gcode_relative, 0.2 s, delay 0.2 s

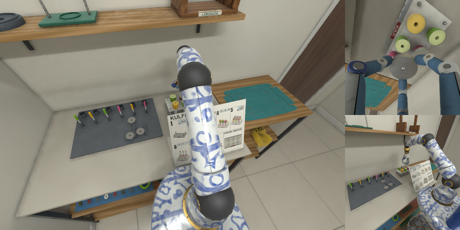R 643 -104 196, 8 -13 -99, 100 1 8, 48, tips 0 -29 146, 28 17 146, -29 17 146. Base. Head -14 50. Camera 15 133 764, 62 -15 -77, -23 -97 0

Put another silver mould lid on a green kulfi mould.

G91 G1 X-2.0 Y1.7 Z-25.6 A0.0 B0.0 C0.0 S32.8
M100 (index) 0.6 -1.1 -0.4
